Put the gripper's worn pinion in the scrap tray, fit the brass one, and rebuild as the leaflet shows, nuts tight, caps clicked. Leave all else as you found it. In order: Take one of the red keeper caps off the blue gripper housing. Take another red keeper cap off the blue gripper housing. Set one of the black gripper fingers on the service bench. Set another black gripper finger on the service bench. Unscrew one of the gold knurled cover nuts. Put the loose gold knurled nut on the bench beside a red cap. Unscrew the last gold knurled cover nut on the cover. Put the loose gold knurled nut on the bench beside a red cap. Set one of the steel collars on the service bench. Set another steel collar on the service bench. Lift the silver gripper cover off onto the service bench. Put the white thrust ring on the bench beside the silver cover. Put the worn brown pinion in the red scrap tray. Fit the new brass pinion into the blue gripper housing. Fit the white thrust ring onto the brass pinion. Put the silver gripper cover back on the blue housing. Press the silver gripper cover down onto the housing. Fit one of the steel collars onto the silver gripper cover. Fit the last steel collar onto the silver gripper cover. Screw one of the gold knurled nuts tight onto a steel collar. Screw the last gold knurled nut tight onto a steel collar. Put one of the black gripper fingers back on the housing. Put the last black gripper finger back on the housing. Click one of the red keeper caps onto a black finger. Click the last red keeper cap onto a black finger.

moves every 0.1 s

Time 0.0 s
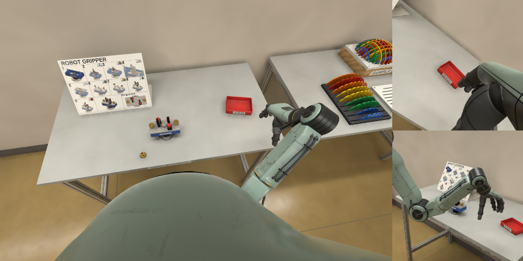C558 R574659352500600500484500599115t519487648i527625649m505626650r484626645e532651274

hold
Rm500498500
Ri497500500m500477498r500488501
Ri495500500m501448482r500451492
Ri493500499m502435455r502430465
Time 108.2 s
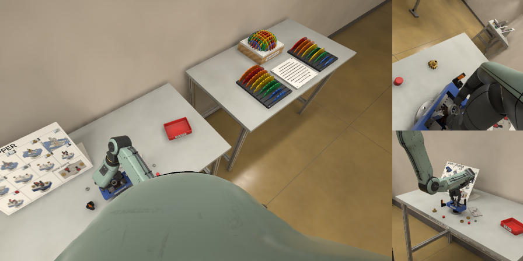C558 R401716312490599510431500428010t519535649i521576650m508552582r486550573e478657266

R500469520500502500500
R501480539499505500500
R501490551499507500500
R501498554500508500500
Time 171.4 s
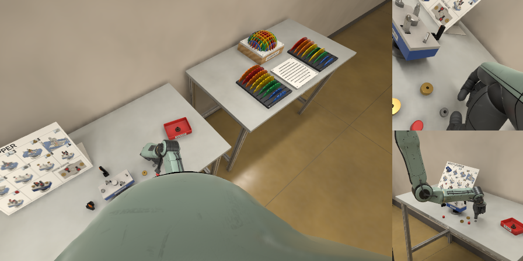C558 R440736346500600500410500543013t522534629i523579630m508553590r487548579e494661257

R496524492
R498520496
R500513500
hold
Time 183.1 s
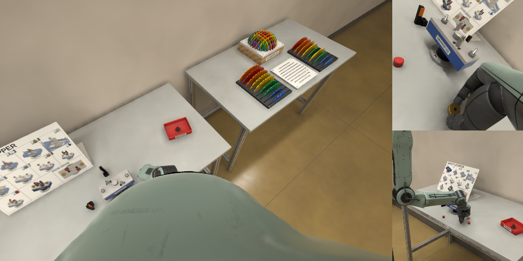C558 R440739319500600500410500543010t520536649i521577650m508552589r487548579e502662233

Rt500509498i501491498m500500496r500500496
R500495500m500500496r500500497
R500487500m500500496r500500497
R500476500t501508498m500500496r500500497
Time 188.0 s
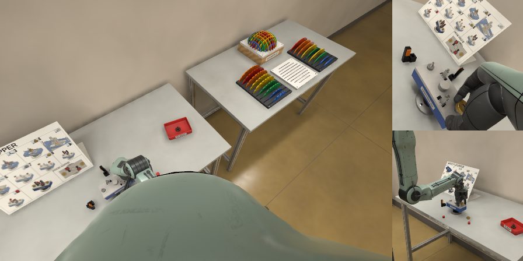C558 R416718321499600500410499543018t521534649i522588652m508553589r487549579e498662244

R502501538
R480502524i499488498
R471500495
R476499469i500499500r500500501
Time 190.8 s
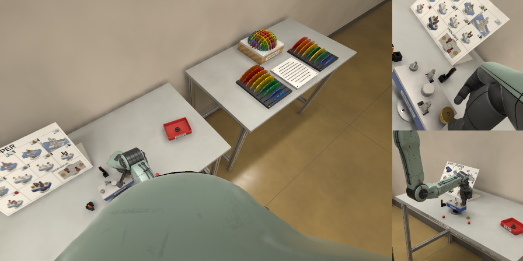C558 R409719324501600500410501543019t509527648i520579650m508552589r487549580e492662249

R499499463t506503500
R520499474t516511500
R529500505
R526501529t501501500
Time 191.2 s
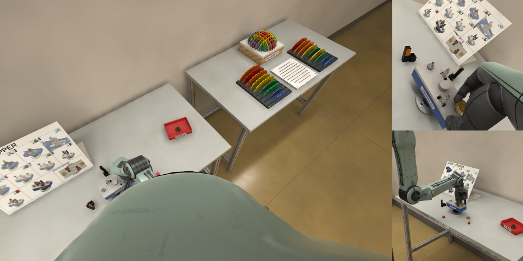C558 R416718321499600500410499543018t521533648i522589652m508552589r487549580e498662244

R518502529
R511502513t498499500i499487498
Ri500492498
Ri500498500
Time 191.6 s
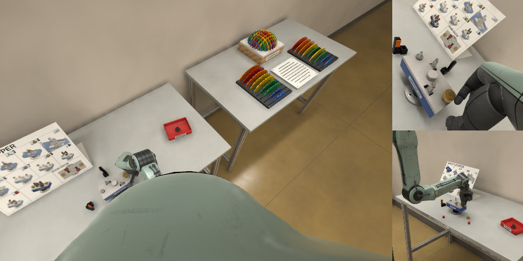C558 R419718325500600500410500544014t520533648i521578649m508552589r487549580e496662244

Ri500501500
hold
R499502501i500501500
hold
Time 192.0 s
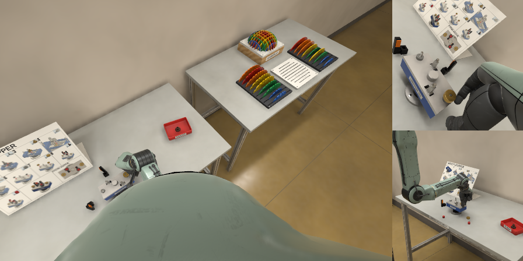C558 R420719325500600500410500544014t520532648i521579650m508552589r487549580e496662244

R499500499
hold
hold
hold
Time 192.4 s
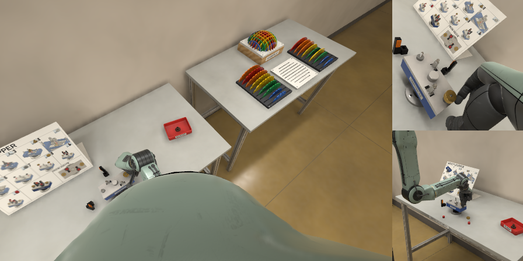C558 R419719325500600500410500544015t520532648i520580650m508552589r487549580e496662245

R484500508
R469500512
R467499494
R476500471
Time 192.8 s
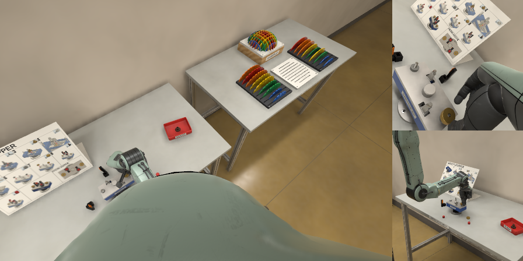C558 R409719324501600500410501543023t508524648i521580650m508553589r487549580e492662249

R500500465t508506500
R521499475t516515500
R530500504t506508499
R524501530t500502500
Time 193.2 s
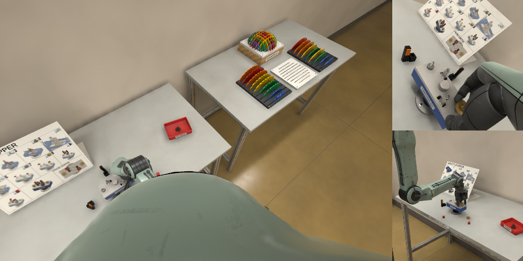C558 R416718321499600500410499543017t522534648i522588651m508553589r487549580e498662244

R501502537t498499500
R480502524i499489498
R472499495i500497500
R477498468
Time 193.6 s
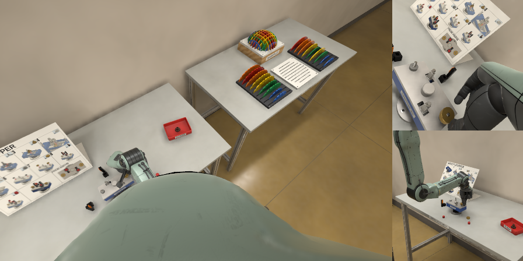C558 R409719324501600500410501543020t508527648i520580650m508552589r487549580e491662249

R499499463
R520499474t517511501
R529500505t507507500
R524501530t501502500
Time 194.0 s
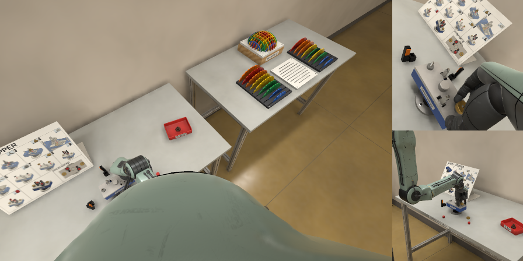C558 R416718321499600500410499543018t522533649i522588652m508552589r487549580e498662244

R502502536
R480502523t498499500i499489498
R470499494i500497499
R476499469
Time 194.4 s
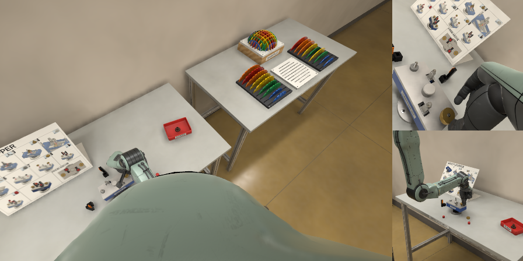C558 R409719326500600500410500543018t513529649i520579650m508552589r487549580e491662249

R500499464t507504500i500501500
R521499475t517513500
R529501505
R524501530t501502499
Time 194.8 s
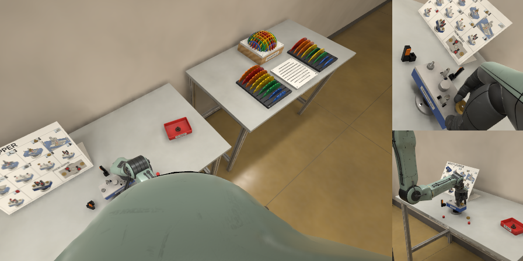C558 R416719321499600500410499543018t522534649i522588651m508552589r487549580e498662244

R502501537t498500500
R480502523t498499500i499489498
R470499494i500496500
R476499469i500499500
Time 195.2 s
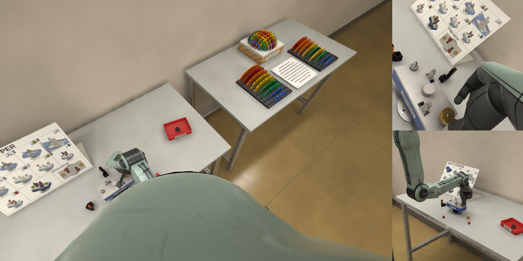C558 R408719324501600500410501543020t507526648i520579650m508552589r487549580e492662249

R499499464
R521499474t517512500
R529500504
R524501530t501502500
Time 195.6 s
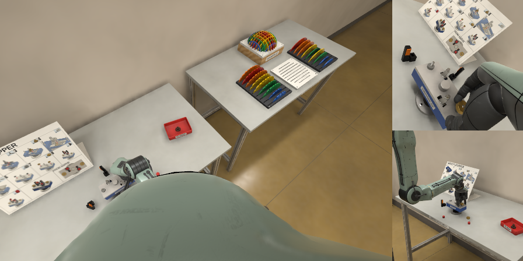C558 R416719321499600500410499543018t521533648i522588651m508552589r487549580e498662244

R502502537t499500500
R480502524t498499500i499489498
R471499495i500497499
R477499469i500499500
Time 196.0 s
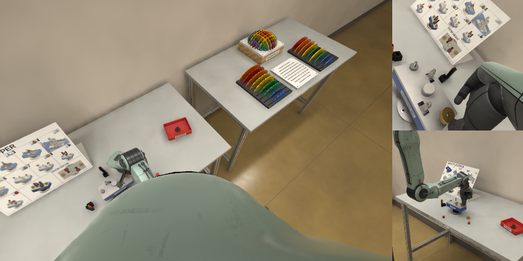C558 R409719324501600500410501543020t508527648i520579649m508552589r487549580e491661249

R499499463
R520499474t517512501
R529500505
R524501530t501502500
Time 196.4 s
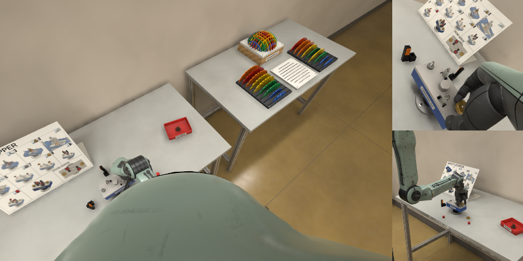C558 R416719321499600500410499543017t521534649i522588651m508552589r487549580e498662244

R502502536
R481502524t498499500i499489498
R471499495t499499500i500497500
R475498469i499500500
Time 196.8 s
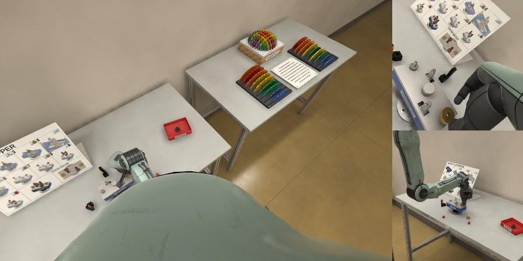C558 R408719324501600500410501543018t507528648i521579650m508552589r487549580e491661249

R493499467i500501500
R509499478t520509501
R512498499t515512499
R510499514t503503499
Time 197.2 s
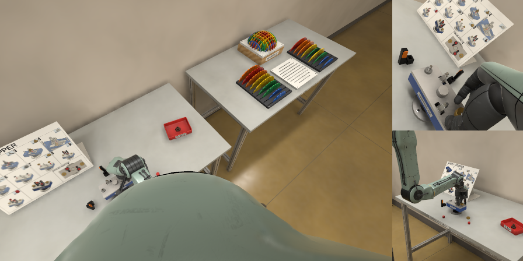C558 R411719321500600501410500543013t523534648i521580650m508553589r487549580e496662246

R506500515t498500500
hold
Rt497500500
Rt498501500
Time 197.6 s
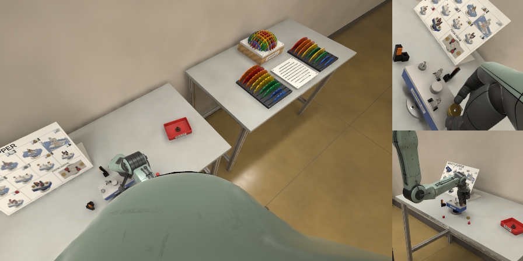C558 R412719323500600500410500544015t520532649i521580650m508553589r487549580e495662246

hold
hold
R501500501
hold
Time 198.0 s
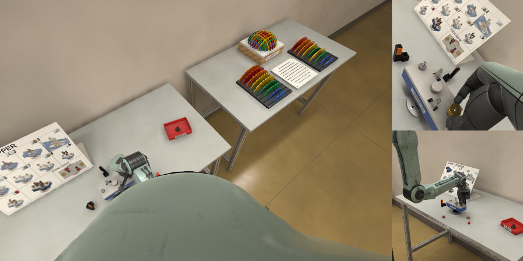C558 R412719323500600500410500544015t519532649i521580650m508553589r487549580e495662246

R501500500
hold
hold
Rt501502500i500499500
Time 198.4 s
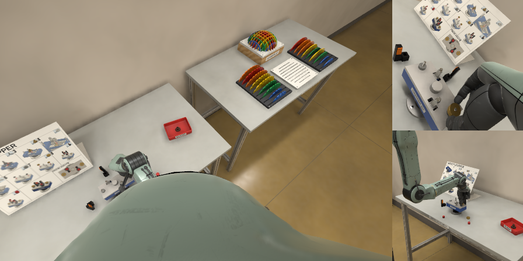C558 R413719323500600500410500544014t519533649i521580650m508553589r487549580e495662246

Rt500505500i500496500
hold
Rt500499500i500496500
Rt500502500i500499500
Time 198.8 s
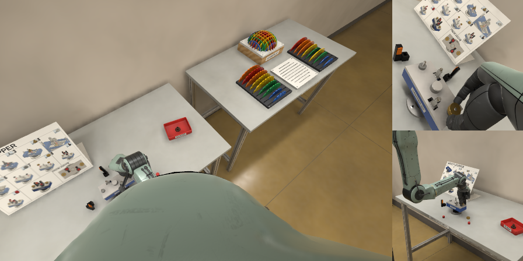C558 R413719323500600500410500544012t519534649i521577650m508552589r487549580e495662246

Rt501506499i501496499m500500499r500500499
Rt501511498i501493498m500500496r500500496
Rt501512497i501491498
R500500500500501500500m500500496r500500496
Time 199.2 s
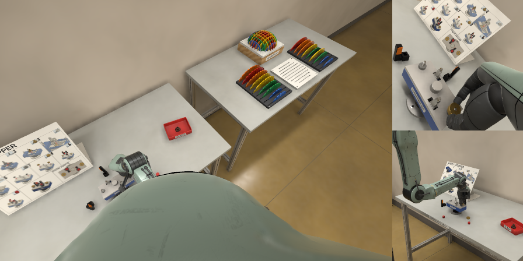C558 R413719323500600500410500544009t519536649i521576650m508553586r487549576e495662246

R499500500500508500500t501512497i501490498m500500496r500500497
R499500500500515500500i501490497r500500497
R500500500500518500500m500500496r500500497
R500500500500518500500t503512497m500500496r500501497
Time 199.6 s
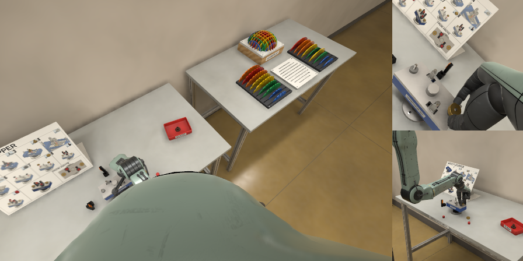C558 R413719323500600499422500563009t517536649i521575650m508553581r487549573e496662244

R500500500501518500500
R501500501501517500500t506512497m500500497r500501497
R501500500500510500500i501492498m500500497r500501497
R500500500
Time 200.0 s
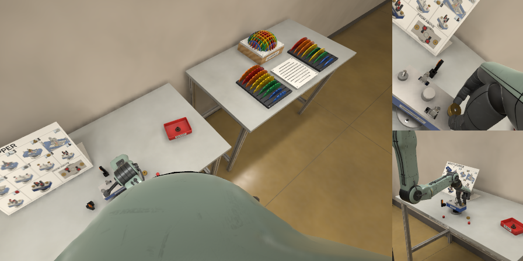C558 R413719323500600500435500576009t515536649i521575650m508553577r487550569e498662243

Rt508512498m500501498r500501498
hold
Rt506509498i500494498
Rt502503499i500498499
Rt500500499i500501500m500499501r500499501
R500499500t500499500
R500497500i500501500r500500501
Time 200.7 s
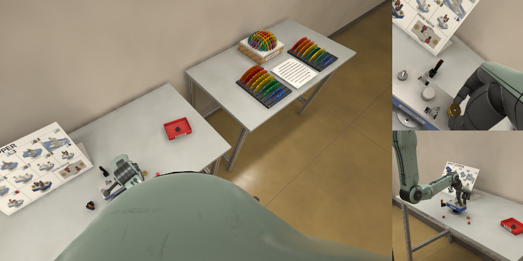C558 R413719323500600500435500576012t515534648i521577650m508553577r487550568e497662243

R500494500t501499500i500501500
R501489500t500497500i499503500
R504482503
R510478507500499500500t501497500m500499505r500499504
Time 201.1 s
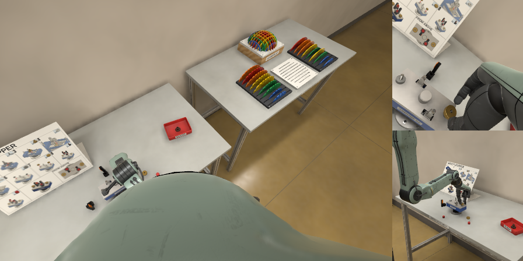C558 R414714323500600500435500576015t515532649i521579650m508553577r487551569e498662243

R521484516500493500500t503499500m500500505r500499506
R531494523500487500500m500500504r500499507
R532506524500484500500t503501500m500500508r500499506
R527516521500484500500m500500507r500499505
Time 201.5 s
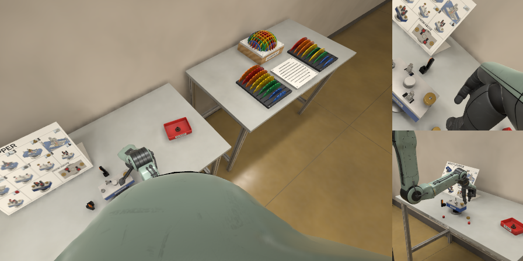C558 R425711332499600500423500564016t518531649i520581650m508552583r487549576e497662244

R519527515500484499500
R511534508500485499500m500500503
R505532504500489500500m500500502
R503524502501493500500
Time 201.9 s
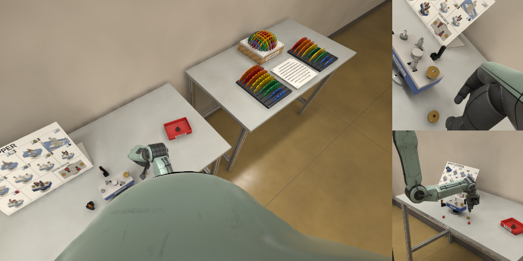C558 R431724336500600499411500546016t519531649i520581650m508552589r487549579e495662249

R502513500
R500503499500499500500
hold
hold
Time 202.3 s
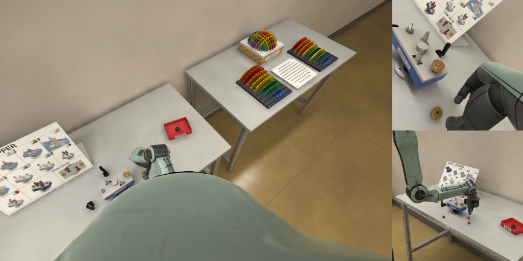C558 R431727337500600500410500543016t519531649i520581650m508552589r487549579e495662250

hold
hold
R498508495
R496516490
R496522490
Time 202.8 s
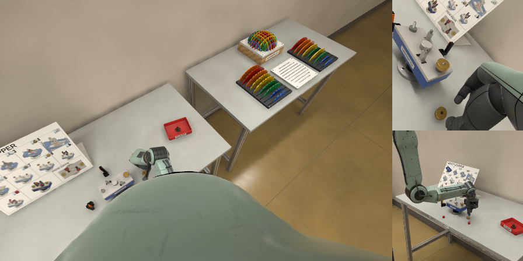C558 R430730334500600500410500543016t519531649i520581650m508552589r487549579e495662248

R496524493
R498521496
R500513499
R500506500
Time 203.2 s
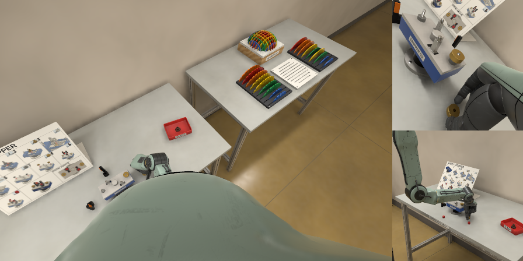C558 R429739332500600500410500543016t519531649i520581650m508552589r487549579e495662249

R500501500
hold
Ri500501500
Rt500502500i500499500
Rt500505500i500495500
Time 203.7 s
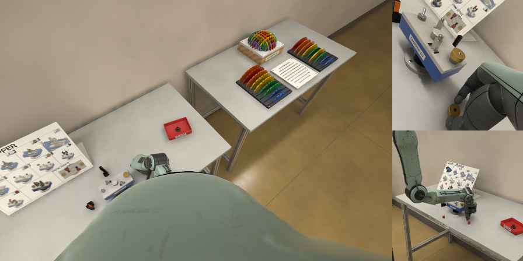C558 R429739332500600500410500543015t519532649i520580650m508552589r487549579e495662249

Rt500505500i500496500
Rt500505500i500495500
Rt500502499i500498499
Rt501505498i501494498m500500498r500500498
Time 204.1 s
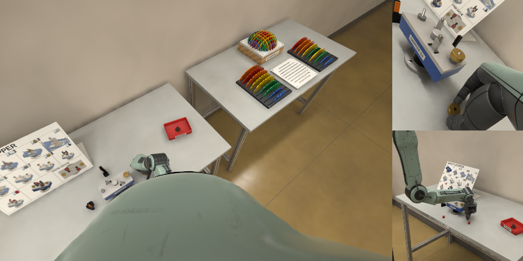C558 R429739332500600500410500543011t519535649i520578650m508552590r487549579e495662249

Rt501507498i501492498m500499496r500500496
hold
Rm500500496r500500497
Rm500500496r500500497
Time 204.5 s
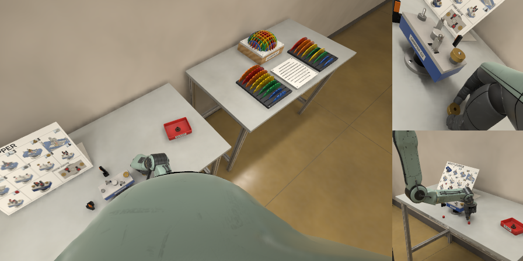C558 R429739332500600500410500543010t519535648i521576650m508552585r487549575e495662249

Rm500500496r500500497
Rm500500496r500501497
R500499500m500500496r500501497
R500491500
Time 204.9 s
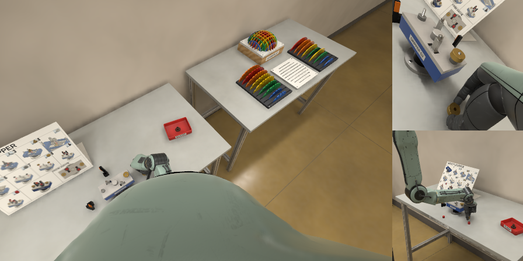C558 R429739332500600500410500543010t519535648i521576650m508552580r487550571e495662249

R500481500m500500497r500501497
R499467499
R497456498m500501498r500501498
R493450495
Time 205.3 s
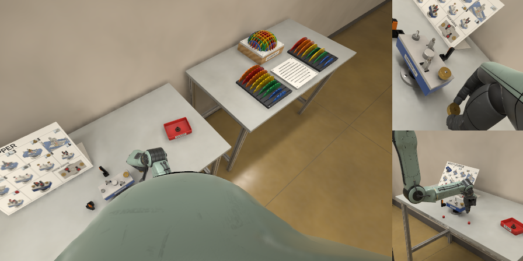C558 R428723332499600500410499543010t519535648i521576650m508552577r487551568e496662246

R486451491
R475460484m500502499r500501499
R466471477
R459484473
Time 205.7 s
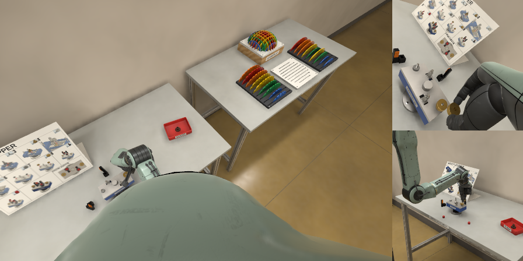C558 R416707323500600500410500543011t519535648i521576650m508554576r487552567e496662245

R456495470
R455500469
R455501470
R458504472
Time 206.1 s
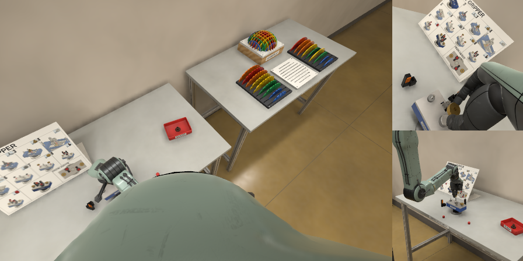C558 R397707310501600500410500543011t519535648i521576650m508554576r487552567e492662247

R463508475
R477512484
R492514494
R499510499
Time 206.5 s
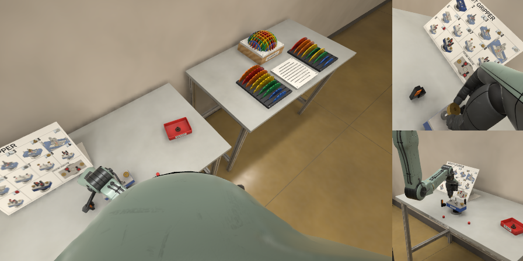C558 R388713304500600500410500543011t519535648i521576650m508554576r487552567e489662248

R500503500500501501500
R501500500
hold
hold
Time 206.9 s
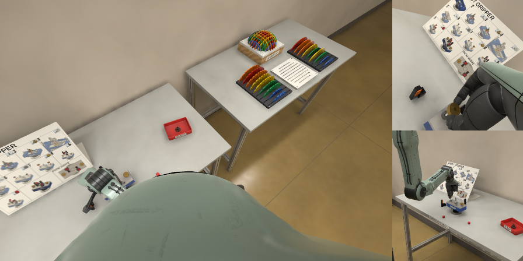C558 R388713304500600500410500544011t519535648i521576650m508554576r487552567e490662248

hold
R500501500
R500502500501499499500
R500503500
